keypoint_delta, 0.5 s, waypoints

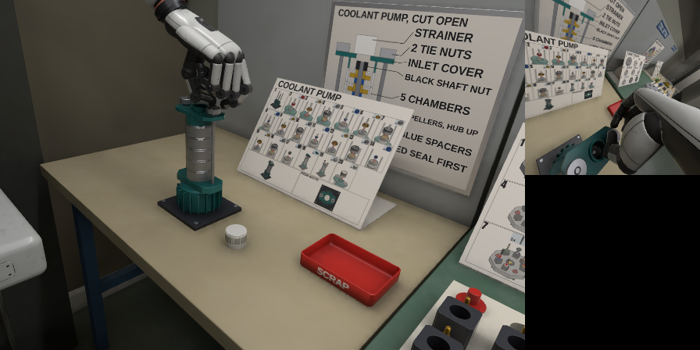R -82 204 760, 1 100 0, 97 -1 -25, 0, tips 26 54 152, 27 84 156, 9 62 99, -14 58 86, -30 56 78. Base. Camera 457, 3 41 91, 100 -7 0

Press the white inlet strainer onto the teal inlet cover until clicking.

R498501494479500490517500509t498482504i497508501m500500507r500499506l501500506 B500500500
